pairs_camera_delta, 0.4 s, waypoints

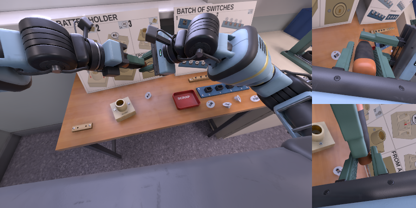R -49 -141 383, -73 3 68, -13 -99 -9, 26. L -68 -136 360, 62 -15 77, 77 -3 -63, 39. Camera 426, 0 -54 -84

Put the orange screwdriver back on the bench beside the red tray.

R: position x=+0 y=+0 z=+0 rotation rx=-0.1 ry=+0.0 rz=+0.1 grip=-26 | L: position x=-2 y=+2 z=-3 grip=+16
